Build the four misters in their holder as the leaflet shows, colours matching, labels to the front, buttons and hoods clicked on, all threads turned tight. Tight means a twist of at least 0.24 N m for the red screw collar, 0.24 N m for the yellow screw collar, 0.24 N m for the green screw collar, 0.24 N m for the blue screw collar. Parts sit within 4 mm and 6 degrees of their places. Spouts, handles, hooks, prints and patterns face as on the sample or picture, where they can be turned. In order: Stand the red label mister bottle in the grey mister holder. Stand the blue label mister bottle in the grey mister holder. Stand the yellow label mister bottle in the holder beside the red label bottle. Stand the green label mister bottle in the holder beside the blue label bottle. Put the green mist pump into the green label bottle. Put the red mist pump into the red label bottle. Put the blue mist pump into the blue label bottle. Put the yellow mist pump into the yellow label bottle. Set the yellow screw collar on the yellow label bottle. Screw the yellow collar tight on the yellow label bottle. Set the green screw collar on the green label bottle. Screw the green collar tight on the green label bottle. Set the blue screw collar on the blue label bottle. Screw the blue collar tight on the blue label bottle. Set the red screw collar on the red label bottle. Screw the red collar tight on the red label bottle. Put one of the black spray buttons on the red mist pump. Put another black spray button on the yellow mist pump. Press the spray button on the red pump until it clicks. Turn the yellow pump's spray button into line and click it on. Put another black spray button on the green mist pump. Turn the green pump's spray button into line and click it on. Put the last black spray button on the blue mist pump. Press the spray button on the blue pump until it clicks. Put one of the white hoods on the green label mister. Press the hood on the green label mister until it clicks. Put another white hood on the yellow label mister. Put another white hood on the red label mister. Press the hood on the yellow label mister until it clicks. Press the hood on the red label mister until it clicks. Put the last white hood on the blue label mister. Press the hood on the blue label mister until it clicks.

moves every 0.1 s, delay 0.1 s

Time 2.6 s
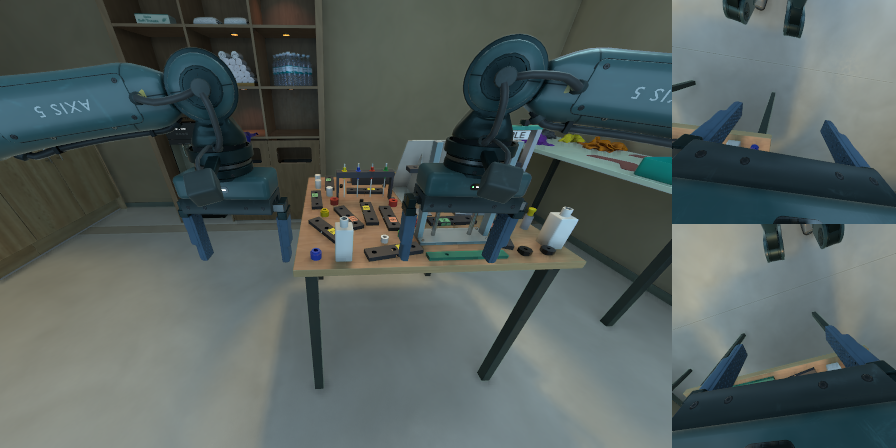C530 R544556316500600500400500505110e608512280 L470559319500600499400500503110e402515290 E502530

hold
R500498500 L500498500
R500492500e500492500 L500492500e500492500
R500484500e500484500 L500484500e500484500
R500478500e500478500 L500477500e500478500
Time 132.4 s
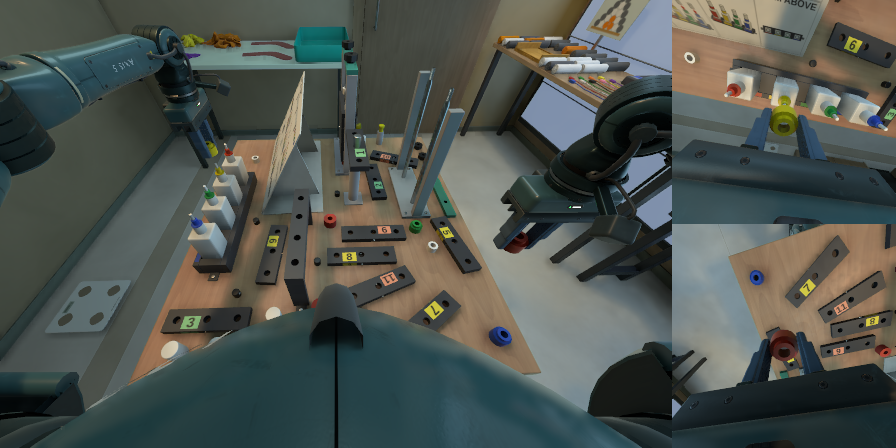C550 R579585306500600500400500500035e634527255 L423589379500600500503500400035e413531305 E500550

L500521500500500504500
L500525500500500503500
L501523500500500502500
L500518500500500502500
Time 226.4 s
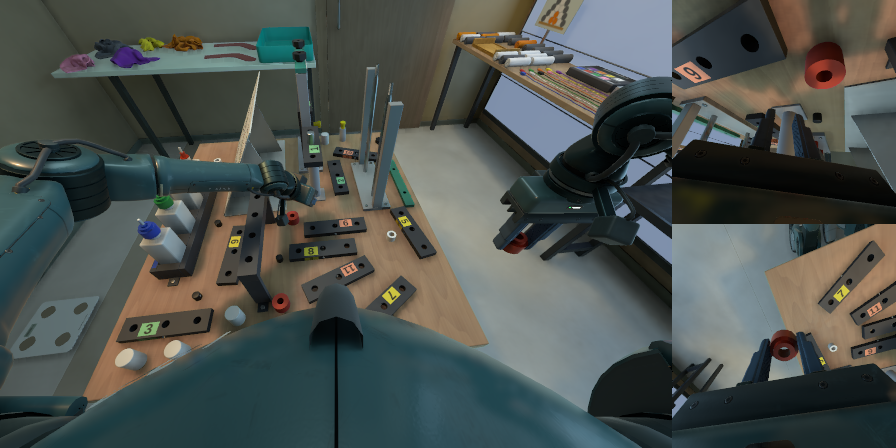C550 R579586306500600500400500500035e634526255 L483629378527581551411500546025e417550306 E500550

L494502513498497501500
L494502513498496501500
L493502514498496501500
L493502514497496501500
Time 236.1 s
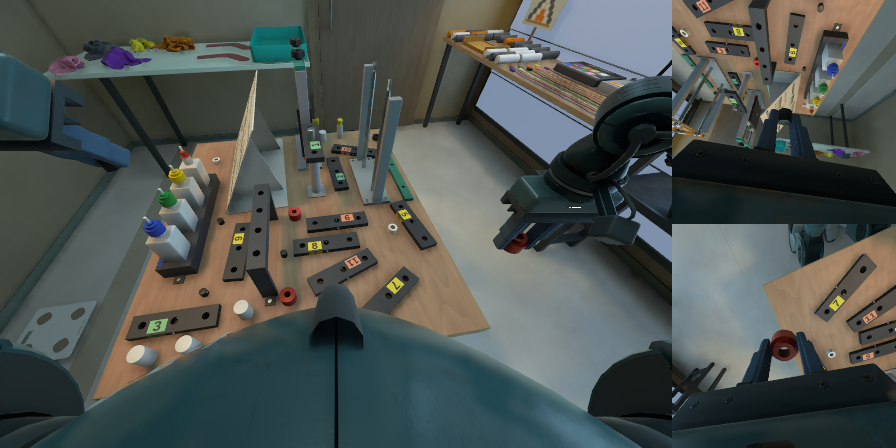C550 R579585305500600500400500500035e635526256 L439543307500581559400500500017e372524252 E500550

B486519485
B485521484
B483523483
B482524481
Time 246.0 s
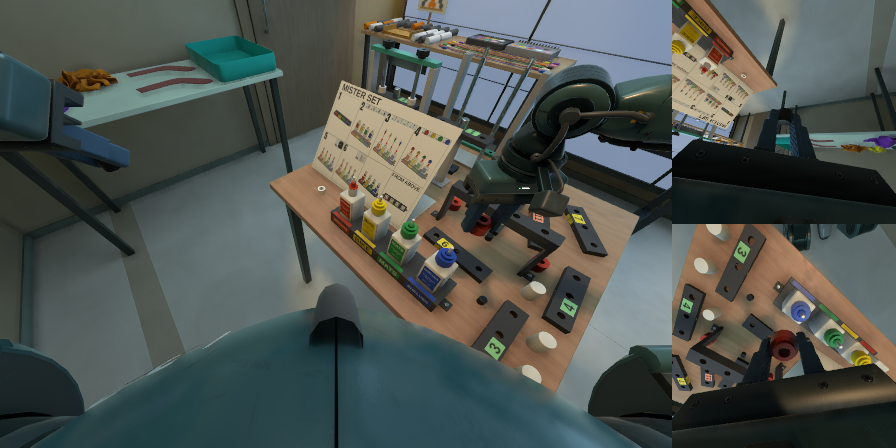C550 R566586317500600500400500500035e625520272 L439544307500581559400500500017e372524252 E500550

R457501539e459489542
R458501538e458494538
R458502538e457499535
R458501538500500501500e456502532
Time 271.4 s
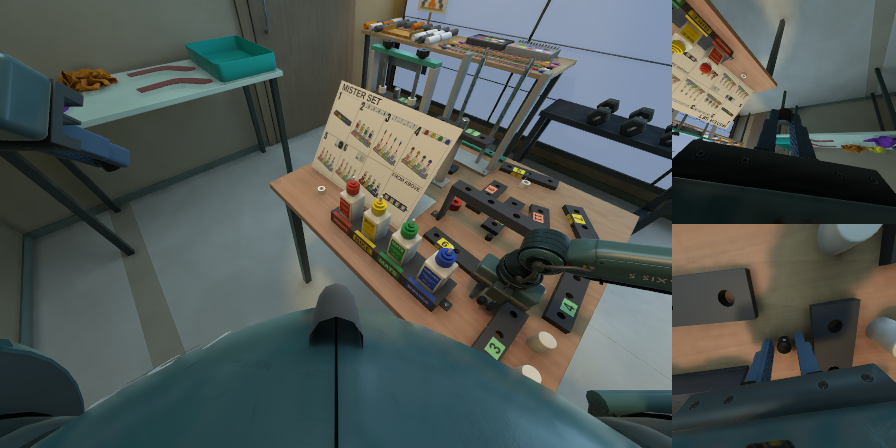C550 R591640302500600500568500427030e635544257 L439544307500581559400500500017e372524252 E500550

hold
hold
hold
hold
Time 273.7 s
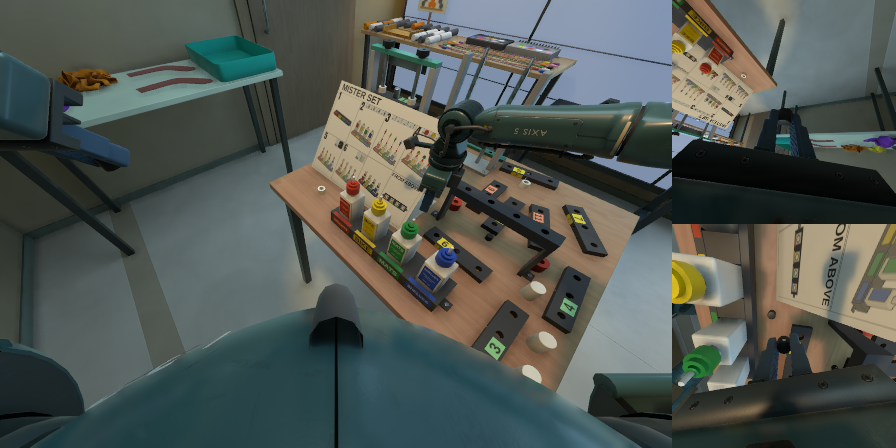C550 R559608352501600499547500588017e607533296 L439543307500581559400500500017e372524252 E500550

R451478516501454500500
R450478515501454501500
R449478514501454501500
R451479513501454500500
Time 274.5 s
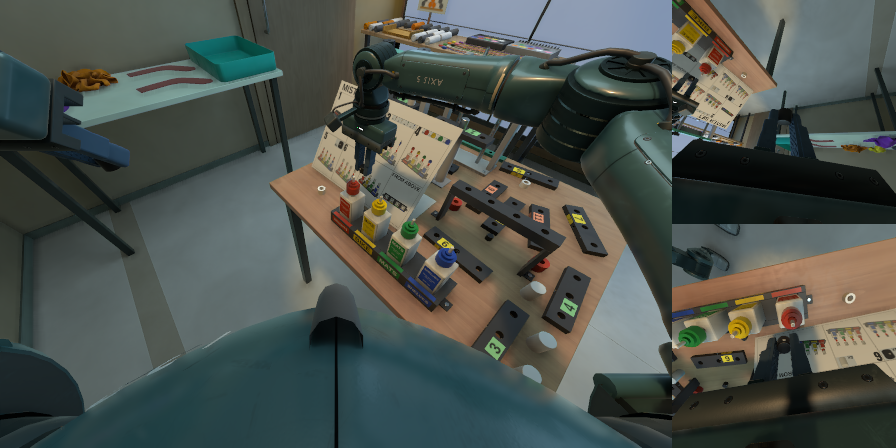C550 R519590365500600500430500571017e573531310 L439543307500581559400500500017e372524252 E500550

R491496503501492500500
hold
R500500500
hold
hold
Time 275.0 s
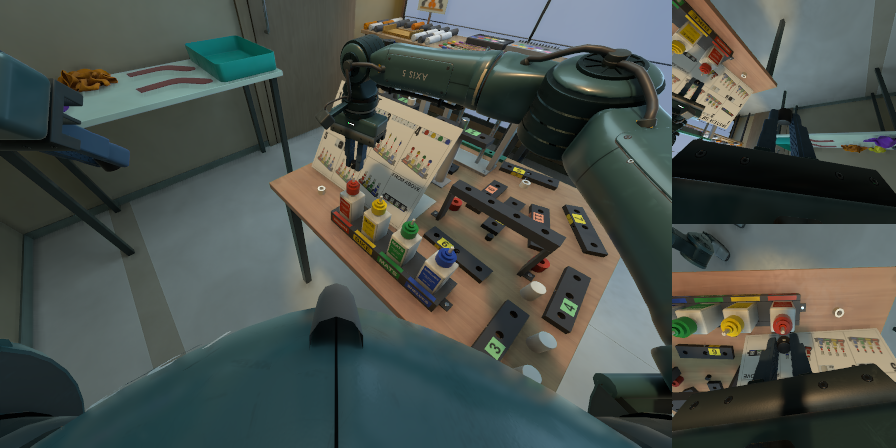C550 R516589366500600501422499563017e568530311 L439543307500581559400500500017e372524252 E500550

hold
R500505499499500501500
R500511498498501501500
R500515499
R500515500
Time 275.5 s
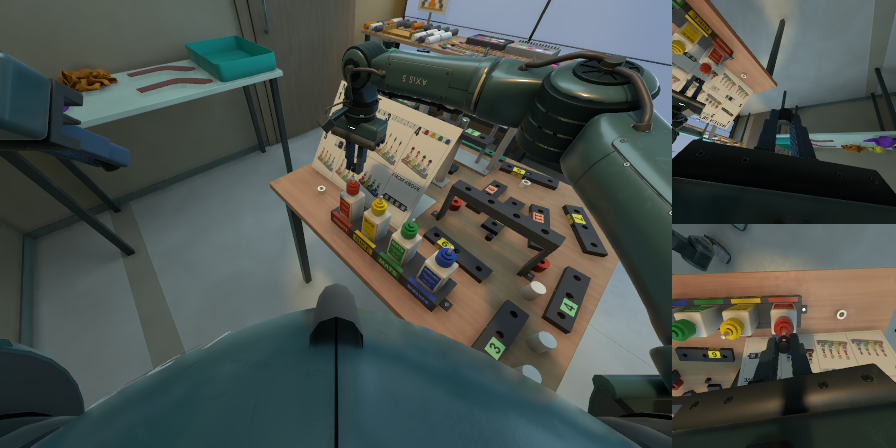C550 R516592365499600499423500564017e568532311 L439543307500581559400500500017e372524252 E500550

R500512500
R500510500
R500507500
R500506500
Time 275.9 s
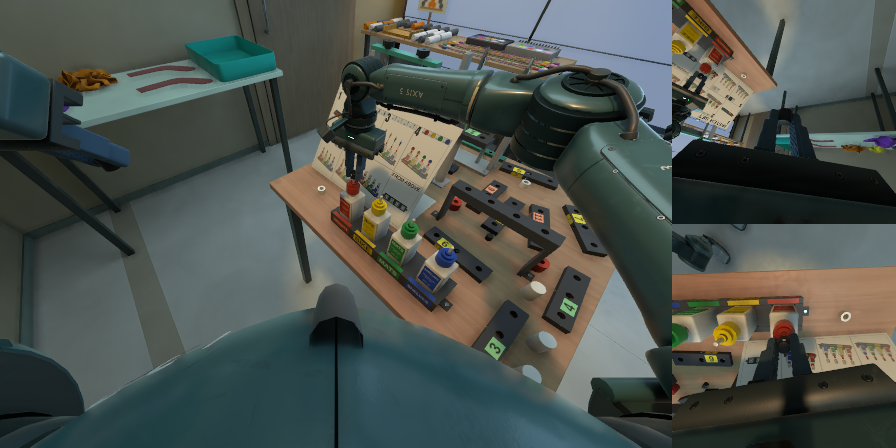C550 R516597365499600499423500564017e568534312 L439543307500581559400500500017e372524252 E500550

hold
hold
R500502500500501500513
hold
hold
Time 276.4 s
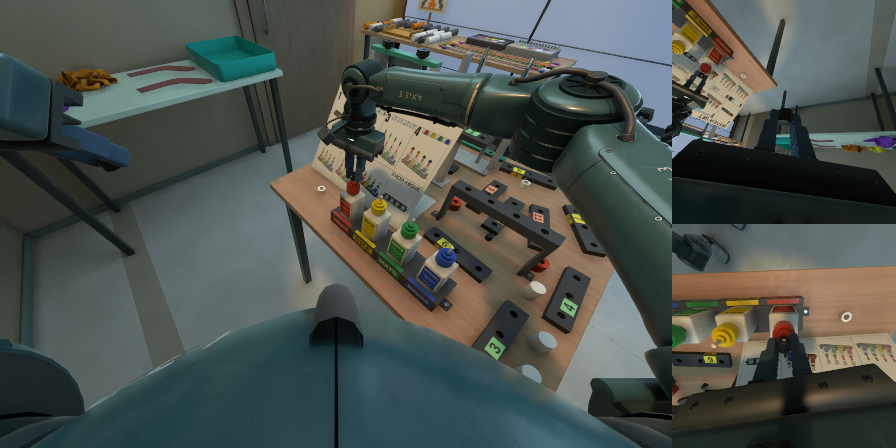C550 R516597365499600500423500564020e568535312 L439543307500581559400500500017e372524252 E500550

hold
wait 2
R499493500
R499487499
R499483499e500488499
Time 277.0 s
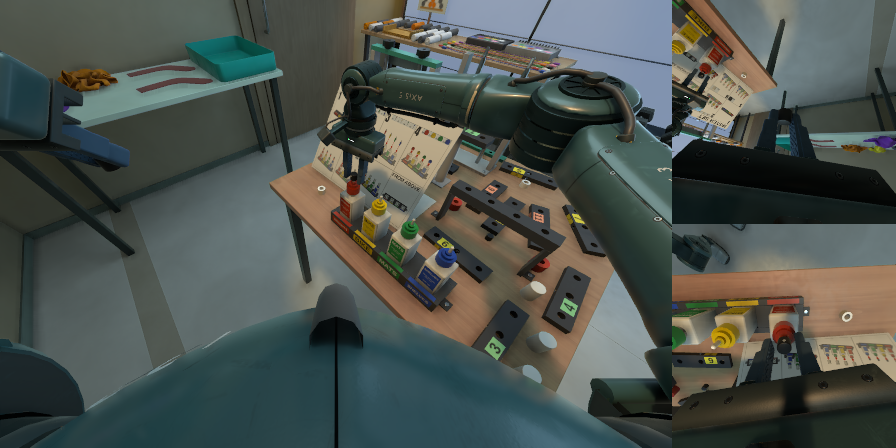C550 R516597365499600500423500564030e568535312 L439543307500581559400500500017e372524252 E500550

R501485500
R501490500
hold
R500500500501500500500
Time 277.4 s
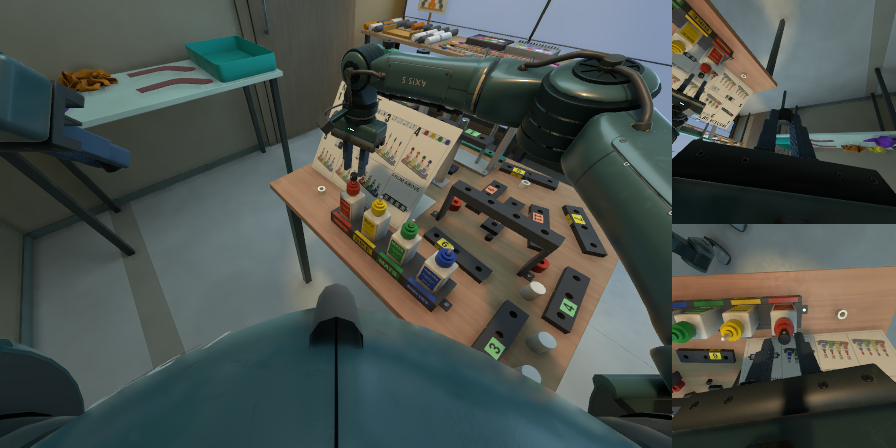C550 R516591365499600500423500564030e568531311 L439544307500581559400500500017e372524252 E500550

R500501500501500500470
R500500501
hold
hold
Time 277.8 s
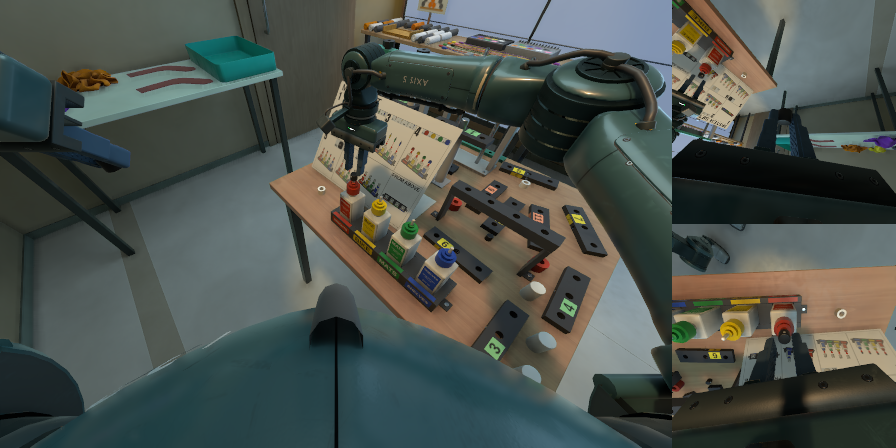C550 R516591365499600501423499564018e568531311 L439544307500581559400500500017e372524252 E500550

hold
hold
hold
R500503500
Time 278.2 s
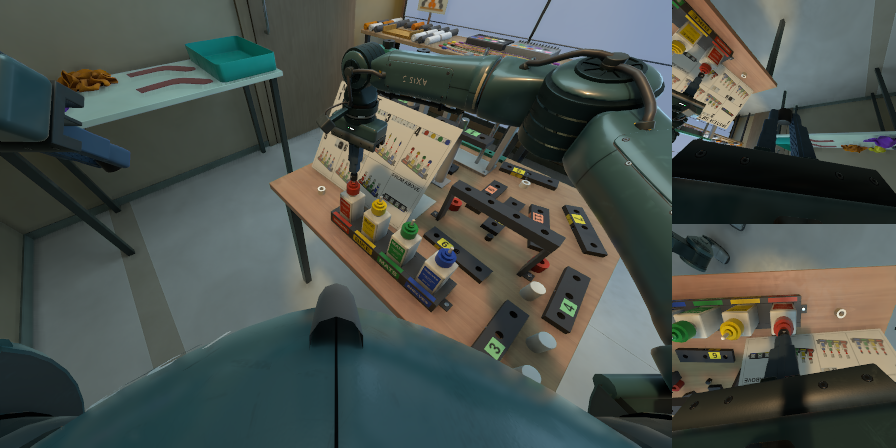C550 R516591365499600501423499564000e568531311 L439544307500581559400500500017e372524252 E500550

R500506500
R500508500
R500507500
hold
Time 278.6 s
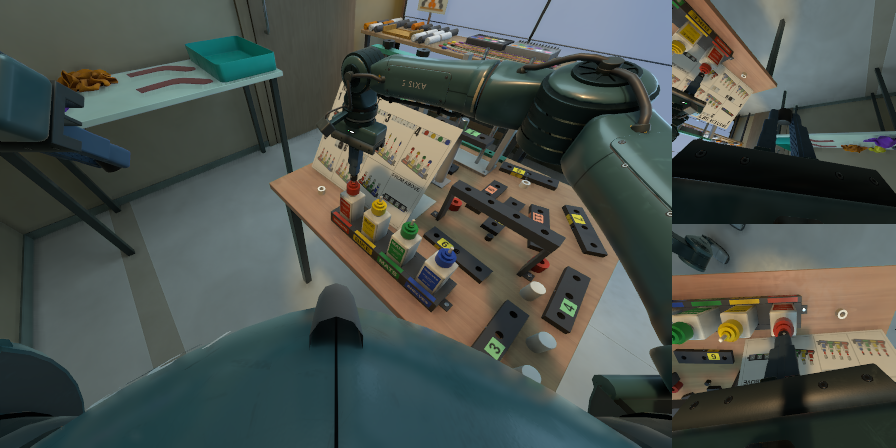C550 R516593365499600500423499564000e568532311 L439544307500581559400500500017e372524252 E500550

hold
R500503500
hold
R500504500
R500507500
R500511500
R500515499
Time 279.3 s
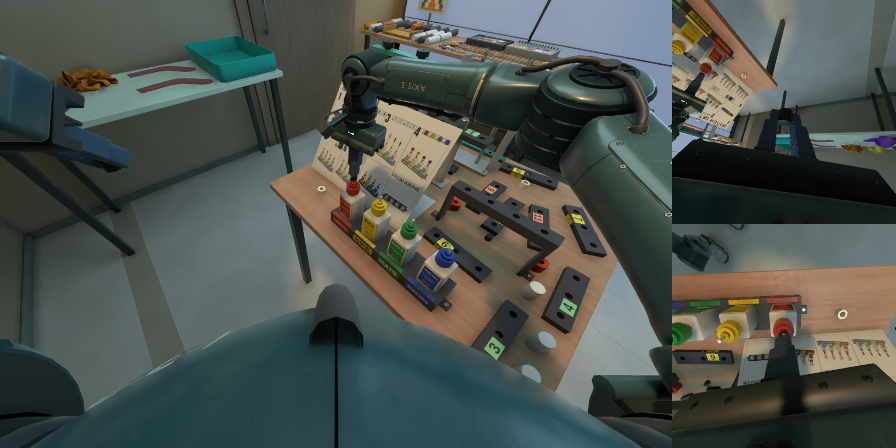C550 R516594366499600501423499564000e568532312 L439544307500581559400500500017e372524252 E500550

R500519499
R500520500
hold
hold
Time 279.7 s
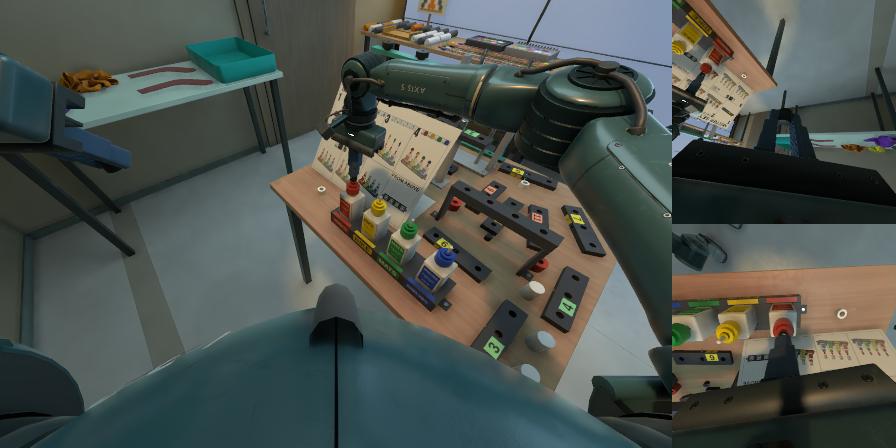C550 R516594366499600502423498564000e568533312 L439544307500580559400500500017e372524253 E500550

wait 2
R500504499
R501492499498499500500 L501501503
R504489496499498500500 L506503505500499500500
R510490490500497500500 L513505506500497500500
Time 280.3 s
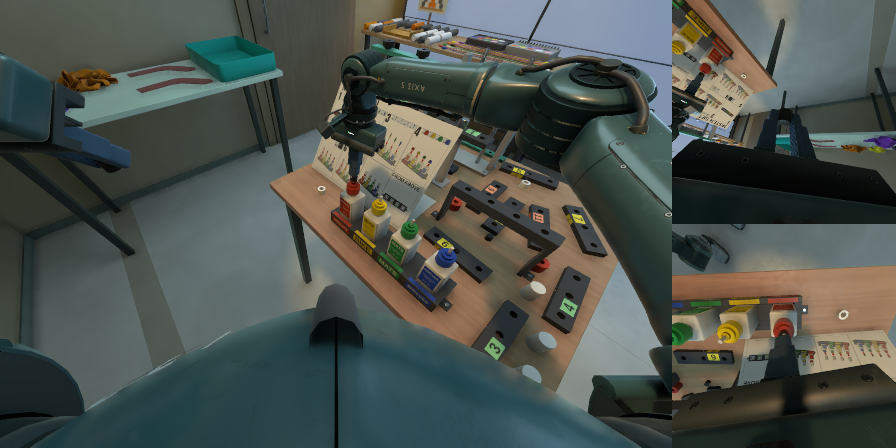C550 R516593365500600500423500564000e568532311 L439544307500581559400500500017e372524252 E500550

R521495480500494500500 L524511511499495500500
R532497472500491500500 L534517517499493500500
R538497466500488500500 L542521520500491500500
R540497462500487500500 L545522521500490499500e545472555
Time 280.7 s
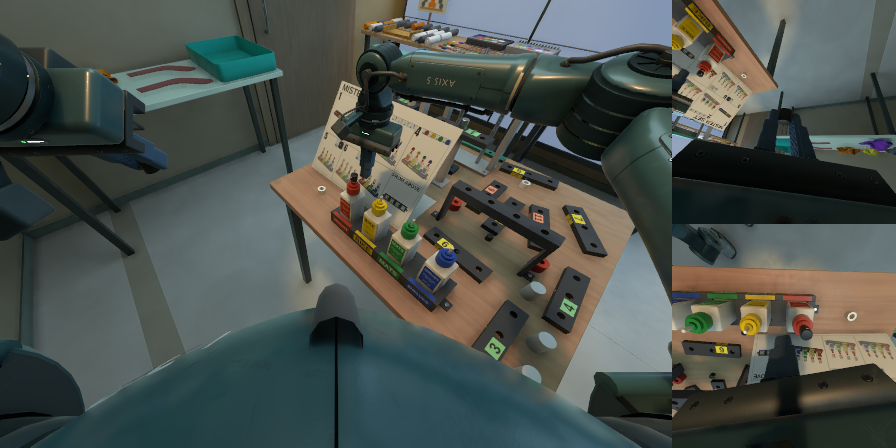C550 R524590357500600500418500557000e581529309 L448548312495581558400499493017e378516264 E500550

R541497461500487500500e551493475 L546522521500490499500e551476553
R543496461500486500500 L547522521500490499500e555482549
R543496461500486500500 L547523521500490499500
R543497460499487499500 L546523521500490499500
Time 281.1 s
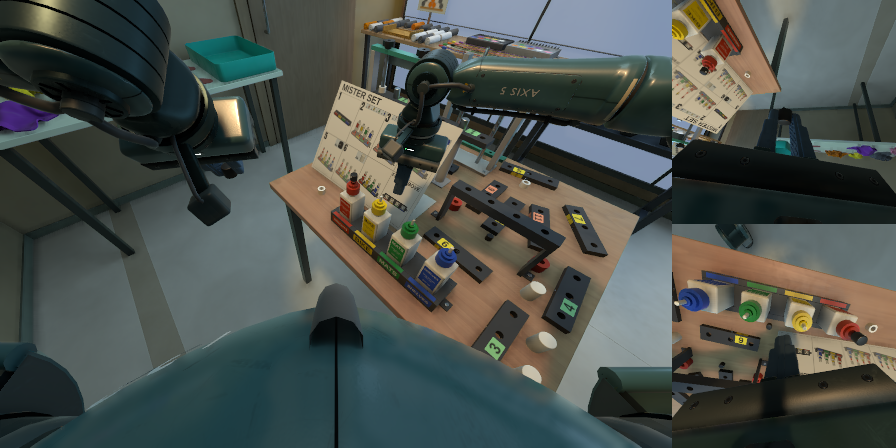C550 R540589341499600501409499541000e602527298 L467557320487581557402500478017e399505287 E500550

R543497460499487499500 L547523522500490499500
R542496461500487499500 L546523522500490499500
R542496461500486500500 L546523522499490499500
R541497462499487500500 L545522521499490499500
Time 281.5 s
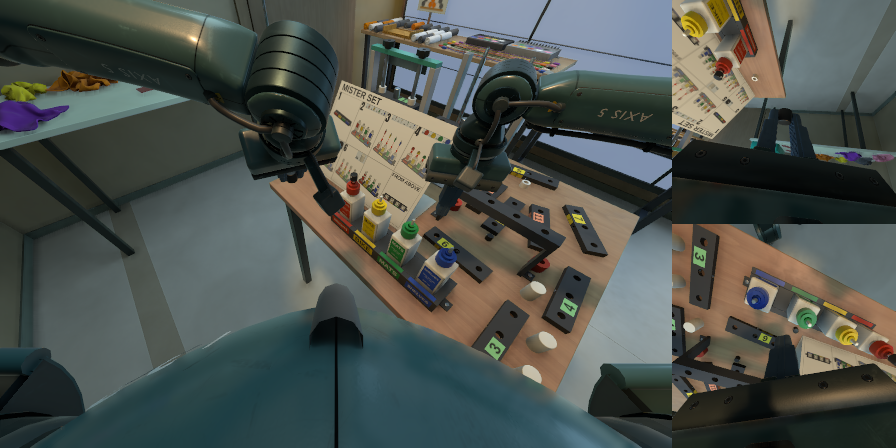C550 R558587325500600501403499523000e620528282 L486567329479582554407500464017e425506302 E500550

R540497464499487499500 L546522521499490500500
R536497468500488499500 L546522521500490500500
R527498475500491499500 L546523522500490499500
R517499484499495500500 L545523523500490499500
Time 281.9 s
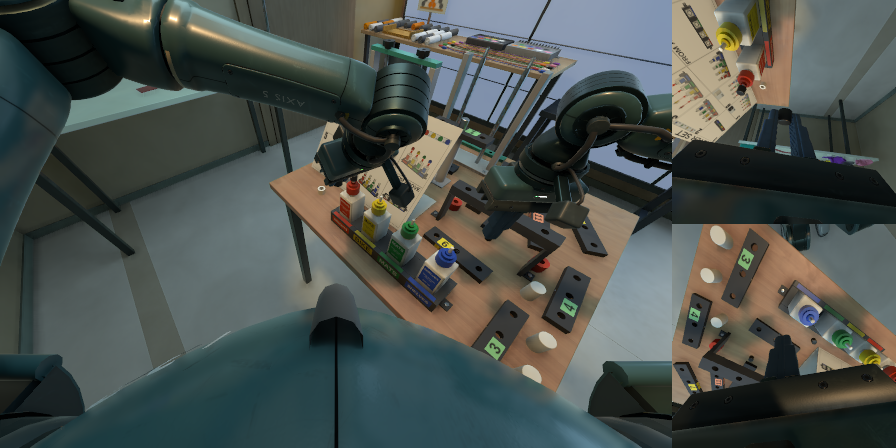C550 R574586310499600501400499504000e633532262 L506577338471582549413499450017e449513308 E500550

R507499493499498500500 L542521522499491499500
L539519519500492499500
L529514514500494499500
L518509509
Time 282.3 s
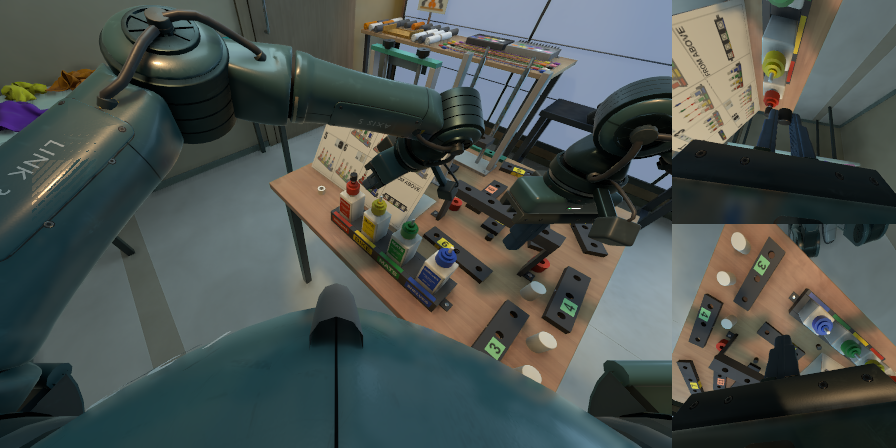C550 R578585305499600500400499500000e635534256 L524586346465583544421499439017e471523307 E500550

L507504506500499499500
hold
hold
hold
